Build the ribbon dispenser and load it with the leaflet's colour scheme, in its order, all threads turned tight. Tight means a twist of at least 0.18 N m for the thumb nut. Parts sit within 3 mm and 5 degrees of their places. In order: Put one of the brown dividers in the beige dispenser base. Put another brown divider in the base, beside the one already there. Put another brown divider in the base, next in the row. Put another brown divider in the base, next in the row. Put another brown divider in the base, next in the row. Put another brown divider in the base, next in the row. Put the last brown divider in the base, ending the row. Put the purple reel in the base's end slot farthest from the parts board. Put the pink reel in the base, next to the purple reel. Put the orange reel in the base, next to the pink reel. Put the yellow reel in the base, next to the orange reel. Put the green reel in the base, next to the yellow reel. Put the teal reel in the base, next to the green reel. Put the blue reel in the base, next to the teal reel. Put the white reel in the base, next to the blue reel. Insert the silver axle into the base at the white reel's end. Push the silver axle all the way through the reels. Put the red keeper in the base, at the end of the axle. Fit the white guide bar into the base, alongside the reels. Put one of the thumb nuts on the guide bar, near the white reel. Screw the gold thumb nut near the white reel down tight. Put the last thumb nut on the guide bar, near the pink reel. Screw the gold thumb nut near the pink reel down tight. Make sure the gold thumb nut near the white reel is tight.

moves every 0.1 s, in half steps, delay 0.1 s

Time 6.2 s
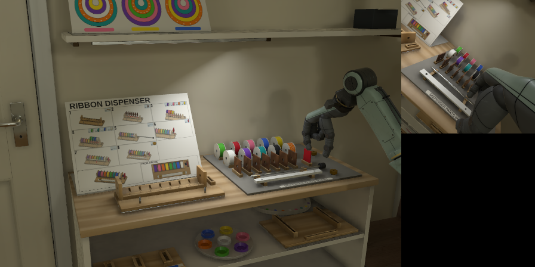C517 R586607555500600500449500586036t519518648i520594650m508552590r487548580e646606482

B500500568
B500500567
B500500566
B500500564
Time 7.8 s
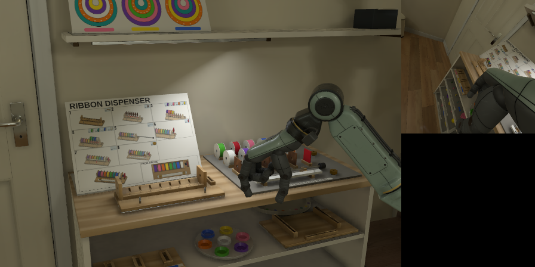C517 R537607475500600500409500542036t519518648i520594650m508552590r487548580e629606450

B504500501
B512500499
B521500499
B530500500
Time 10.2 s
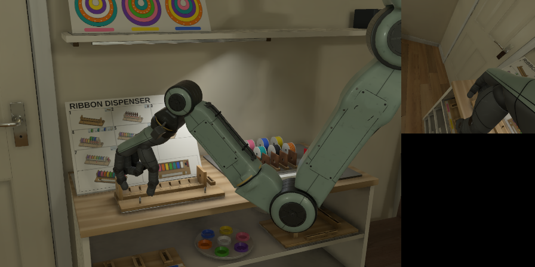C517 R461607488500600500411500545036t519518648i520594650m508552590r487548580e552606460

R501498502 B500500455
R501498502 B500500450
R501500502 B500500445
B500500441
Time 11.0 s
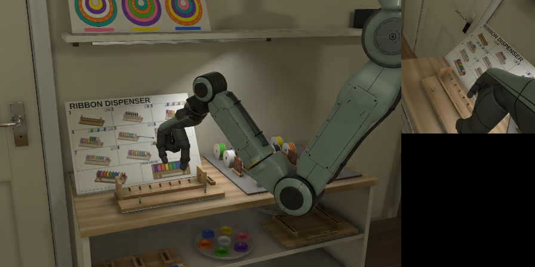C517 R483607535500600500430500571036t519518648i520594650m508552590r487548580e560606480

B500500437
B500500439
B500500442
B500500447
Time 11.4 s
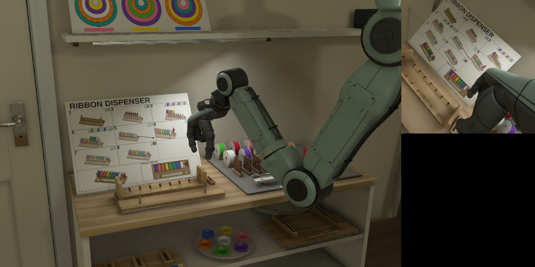C517 R503607559500600500445500583036t519518648i520594650m508552590r487548580e568606489

B500500452
B500500458
B500500465
B500500473
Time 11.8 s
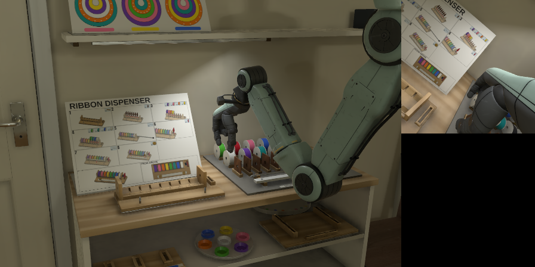C517 R523607575500600500459500591036t519518648i520594650m508552590r487548580e576606497

R497500499 B500500481
B500500490
R497500499
hold
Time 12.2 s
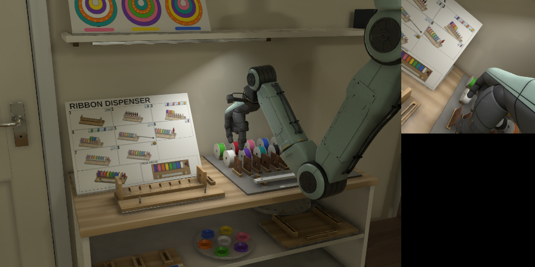C517 R530607580500600500464500593036t519518648i520594650m508552590r487548580e578606498

hold
hold
hold
R500502500e502496495
Re505490492
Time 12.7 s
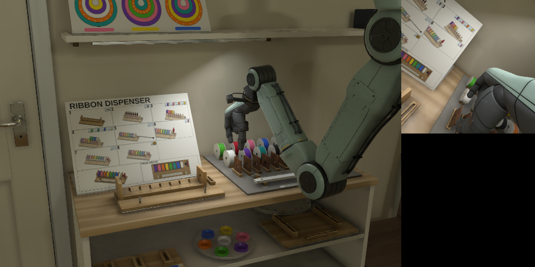C517 R529607579500600500464500593036t519518648i520594650m508552590r487548580e578606498

Re508484486
Re511478483
Re512474480
Re512472480
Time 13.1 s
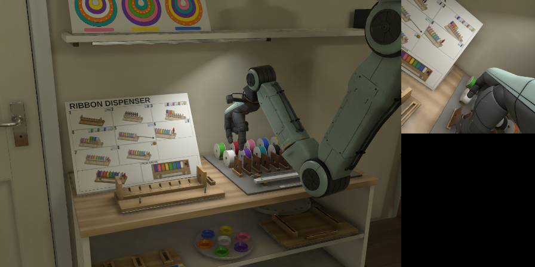C517 R529607579500600500464500593036t519518648i520594650m508552590r487548580e579603495

Re512472480
Re511474483
R502500499e509476486
Re508480488
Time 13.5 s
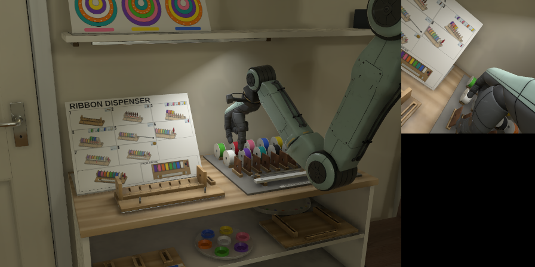C517 R529607579500600500464500593036t519518648i520594650m508552590r487548580e582595491

R500498500
Re503492497
hold
hold
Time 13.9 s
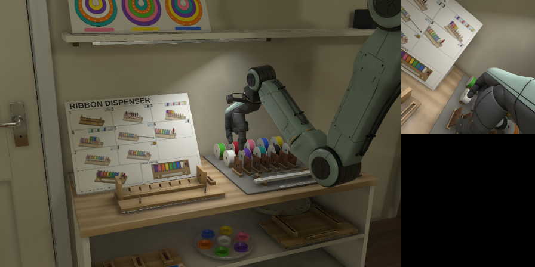C517 R529607579500600500464500593036t519518648i520594650m508552590r487548580e583593490

hold
hold
R508510505500502500500
R515524511
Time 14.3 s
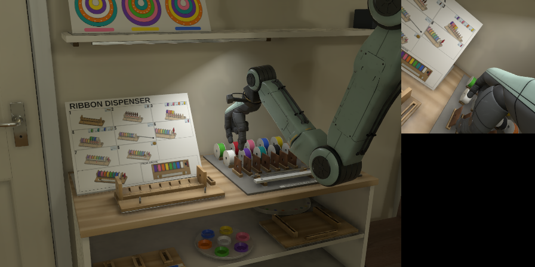C517 R530608580500600500464500593036t519518648i520594650m508552590r487548580e583593490

R514540509t500501500
R506552504
R502558499
R499554498t500501500i500499500
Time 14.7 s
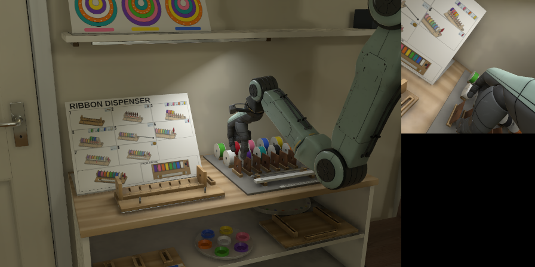C517 R532617581500600500465501594035t520519648i520594650m508552590r487548580e585594487

R500542500t500505500i500496500
R500530500
R500514500501502502500t500504500i500496500
R500504500t500499500i500496500
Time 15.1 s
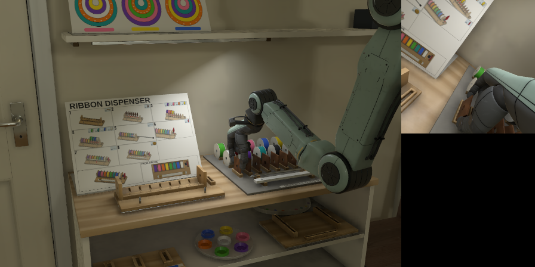C517 R532625581500600500465500594030t520522649i520591650m508552590r487548580e587595484

Rt500501500i500498500
Rt500507499i500495499m500500498r500500497
R500498500t501513498i501491498m500499496r500500496
R500488500t501513498i501490498
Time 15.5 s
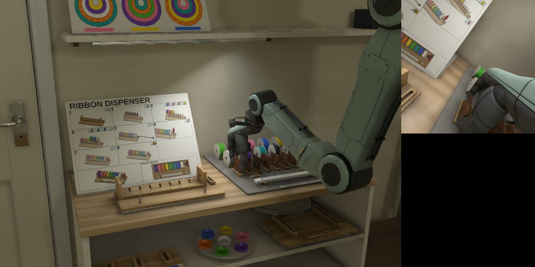C517 R532625581500600500465500594028t520523648i520589649m508552588r487549577e588595484

R500474500t501513498i501488498m500500496r500500496
R497448499m500500496
R490428495m500500496r500500497
R467428481i502488499m500500496r500501497
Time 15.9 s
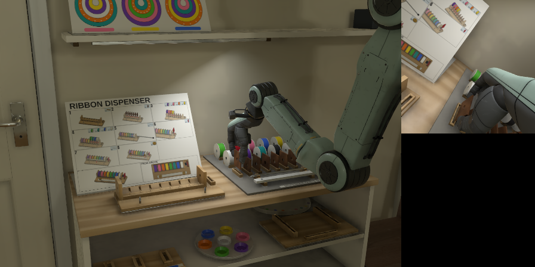C517 R531617581500600500465499594027t520524648i519589649m508552583r487549574e587595485

R442442467502500499500
R423466457m500500496r500501497
R410484449503498501500
R404494447m500501497r500501497
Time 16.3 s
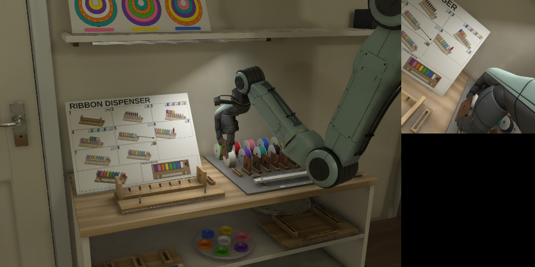C517 R515606572499600502465498594027t520524648i520589650m508552578r487550570e578593487

R404500447503500501500
R404500447503500503500
R404500447503500503500m500501499r500501499
R406500446503500501500
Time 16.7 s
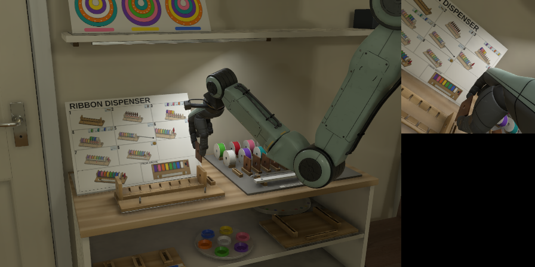C517 R496606562498600504465495594028t520524648i520589650m508553576r487551568e572592485

R404498447503498501500
R404500447503498503500
R406500446503500503500
R406500446503500503500
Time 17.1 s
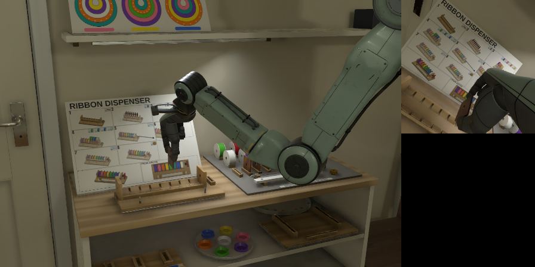C517 R475606550498600507465493593028t520524648i520589650m508554575r486552567e561588483

R406500446
R410506449503500501500
R419516456503500503500
R444534470
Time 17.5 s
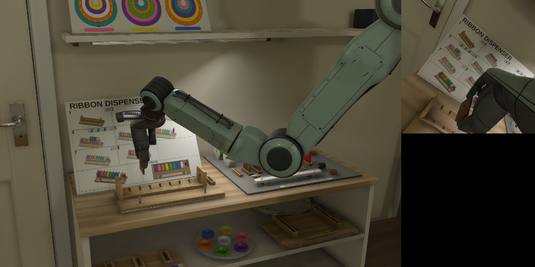C517 R452608537497599510465490593028t520524648i520589650m508554575r486552567e546581479

R471548486
R490546495
R498534501
R501518502
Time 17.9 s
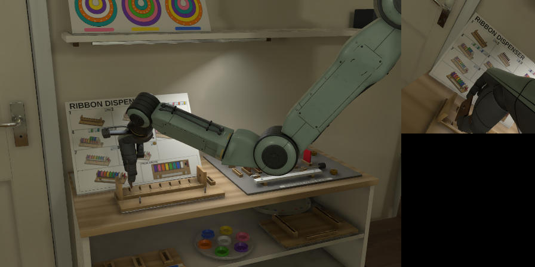C517 R448617535496599510465490593028t520524648i520589650m508554575r486552567e545581478

R503506501
hold
hold
hold
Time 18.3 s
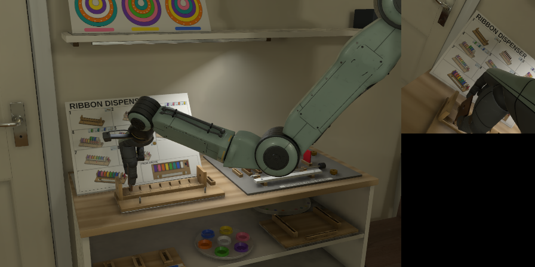C517 R448618535496599510465490593028t520524648i520589650m508554575r486552567e545581478

R501504497503500501500
R502508495505500502500
R503510497504500500500
R501508497
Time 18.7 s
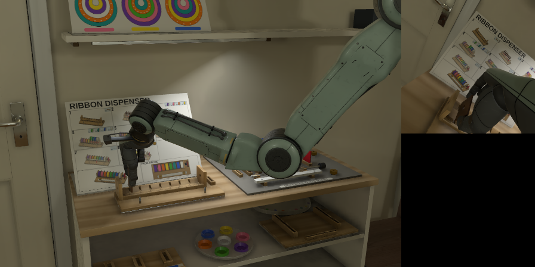C517 R448619535495599512465487593028t520524648i520589650m508554575r486552567e546582477

R501506497
R501506497
R500506500497500499500
R499508503493500498500
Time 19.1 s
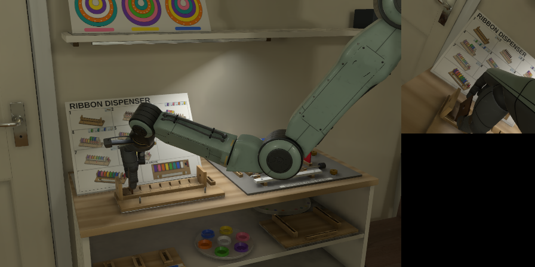C517 R448621535496599512465488593028t520524648i520589650m508554575r486552567e547582477

R498510505490500497500
R498510507490500495500
R498510507490500495500
R500504504493500498500
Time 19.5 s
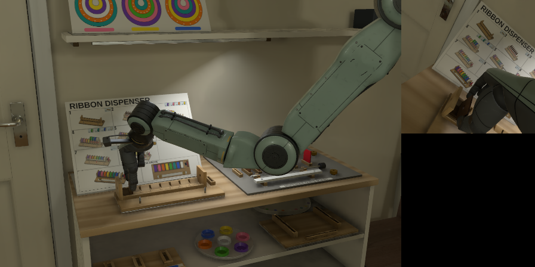C517 R448623535498600505465495594028t520524648i520589650m508554575r486552567e545580479

hold
R500500500
hold
Rt501510499i501490499
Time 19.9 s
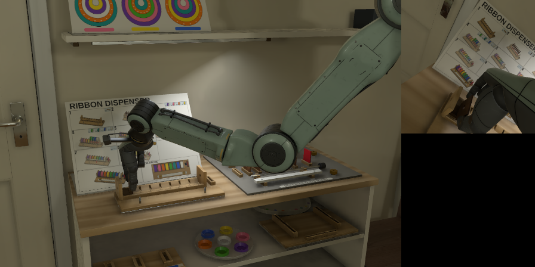C517 R448623536499600503465497594028t520524648i520589650m508554575r486552567e544580480

Rt500504500i500496500
Rt500499500i500500499
Ri500501500
Rt500499500
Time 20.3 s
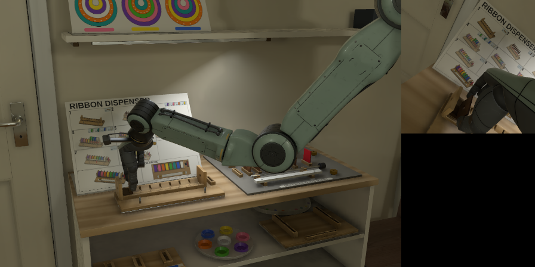C517 R448623536499600503465497594031t519522649i520590650m508554575r486552567e544580480

Ri500501500
Rt500498500i500501500
hold
R500498500t500499500
R500484500t500498500i500502500m500499506r500498505
R500468500t500498500m500499507r500499506
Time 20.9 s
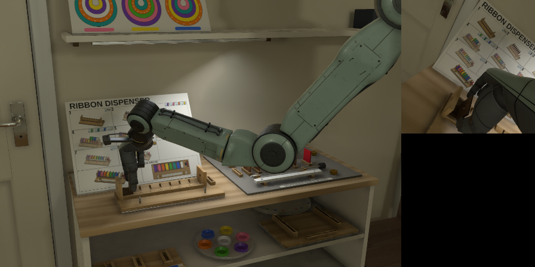C517 R448623536499600503465497594033t519521649i520592650m508554575r486552567e544580480

R505458502t500498500m500501508r500500508
R514456508499500498500i500501500m500500507r500499507
R538464522m500499506
R565478535m500499504r500498503
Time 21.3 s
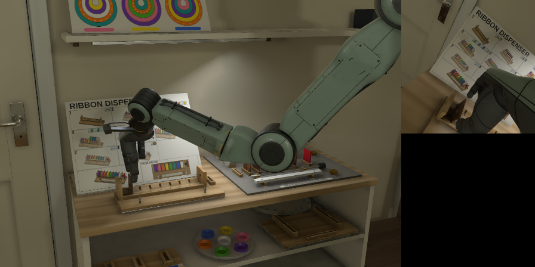C517 R450614537499600503465497594036t519519649i520594650m508553586r487549577e545580481

R584492545m500500502r500499502
R592500548
R592504548497500499500m500500501
R590504549
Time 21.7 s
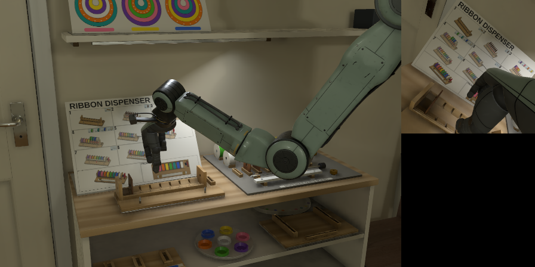C517 R466612545499600503465497594036t519518649i520594650m508552589r487548580e555585482

R590506549
R592506548
R592504548
R592504548499500498500
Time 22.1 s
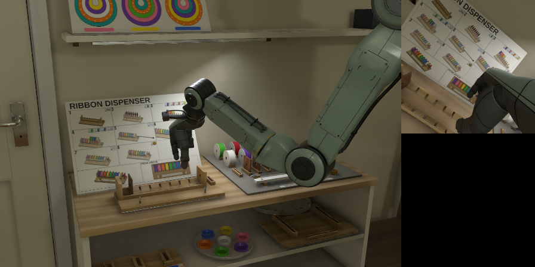C517 R487613556499600502465498594036t519518649i520594650m508552590r487548580e567591484

R590504549
R590506549
R590506549
R592504548
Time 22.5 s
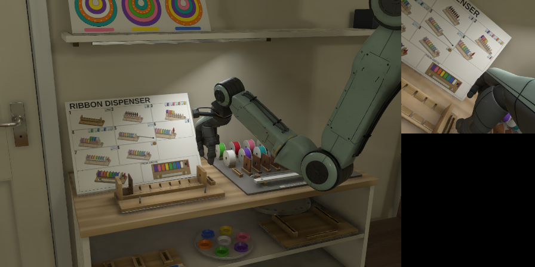C517 R510615568499600501465499594036t519518649i520594650m508552590r487548580e580594484

R592504548
R589504547499502498500
R581504544
R573504538499500498500
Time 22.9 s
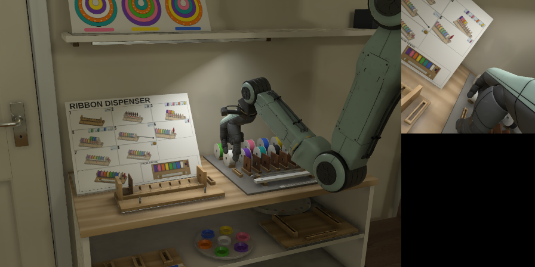C517 R530615579500600501465499594036t519518649i520594650m508552590r487548580e586595486

R554502529
R532502517
R514502508
R505500502
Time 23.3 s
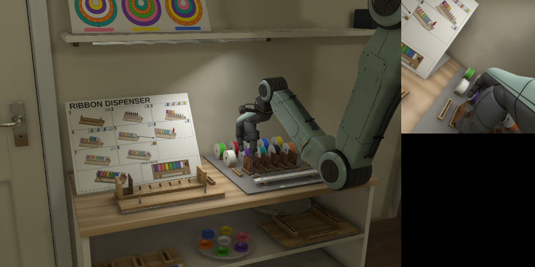C517 R540616584500600500465500594036t519518649i520594650m508552590r487548580e588595487

hold
hold
R500510500i500499500
R500522500t500501500
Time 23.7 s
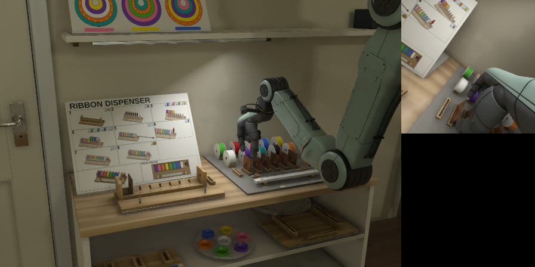C517 R540617584500600500465500594036t519518649i520594650m508552590r487548580e589595487

R500534500
R498540501t500502500i500498500
R500534500t500505500i500495500
R500520500i500495500
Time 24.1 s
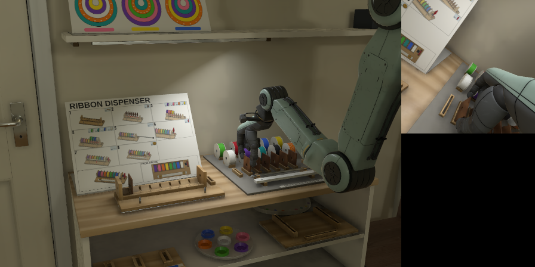C517 R540624584500600500465500594033t519520649i520592650m508552590r487548580e589595485

R500508500t500504500i500494500
Rt500501500i500497500
R500502500t501506499i501493499m500500498r500500498
Rt501511498i501489498m500499496r500500496
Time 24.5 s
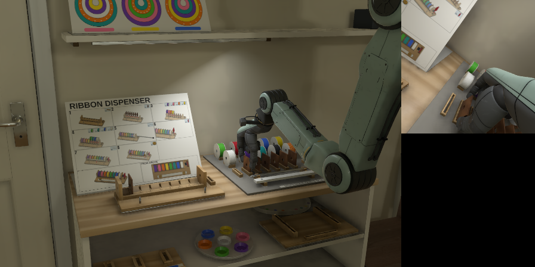C517 R540625584500600500465500594029t519522649i520589650m508552589r487548579e590596484

Rt501513498i501488498
Rt500514498i501487498m500500496r500500496
R500494500m500500496r500500497
R500484500t501513498m500500496r500500497
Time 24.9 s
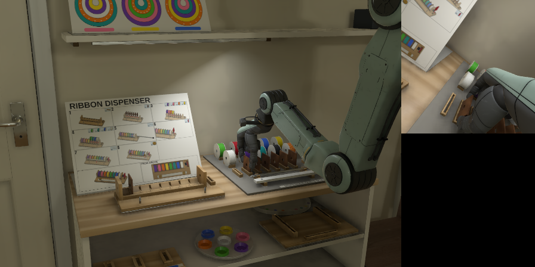C517 R540625584500600500465500594026t519524648i519587650m508552584r487548574e590596484

R497462499m500500496r500501497
R495436498
R479426489i502486497m500500496r500501497
R451434474500500500500
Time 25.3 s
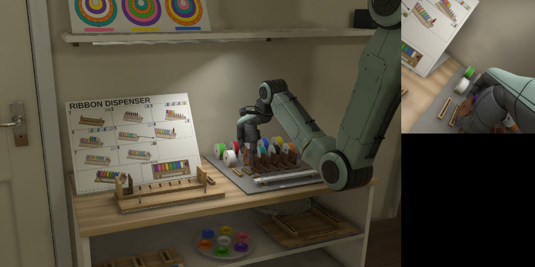C517 R538613583500600501465499594027t520524649i519588650m508552579r487549571e587594487

R428456459501500502500m500501498r500501497
R412478450503500501500
R406492446503500501500m500502499r500502499
R404498447503500501500
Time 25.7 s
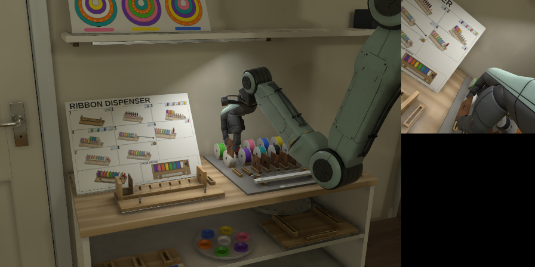C517 R520607573499600503465497594028t520523649i519588650m508553577r487551568e581594486

R404500447
R404500447503498501500
R406500446503498503500
R406500446503500503500
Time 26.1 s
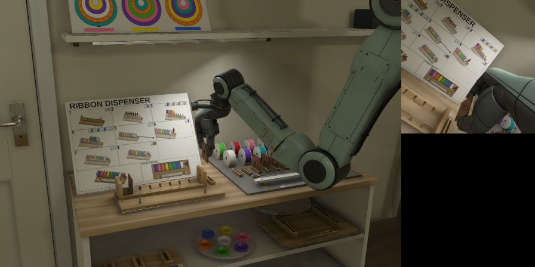C517 R501607563499600505465495594028t520523649i519588650m508554576r487552568e575593484

R404498447
R404500447503500501500
R404500447503500503500
R406500446503498503500
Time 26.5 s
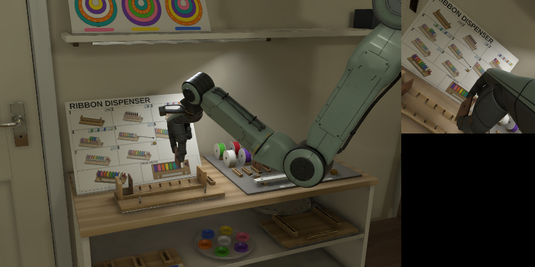C517 R480607551498600507466493594028t520523649i519588650m508554576r487552568e564590482

R409504447
R412510450503500503500
R428524459
R456542476
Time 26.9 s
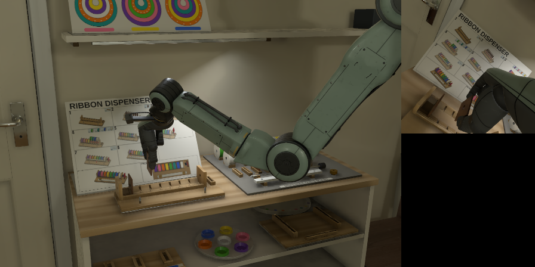C517 R458610539497599510466490593028t520523649i519588650m508554576r487552568e551584479

R481548490
R496540500
R501528502
Rt500513498m500500499
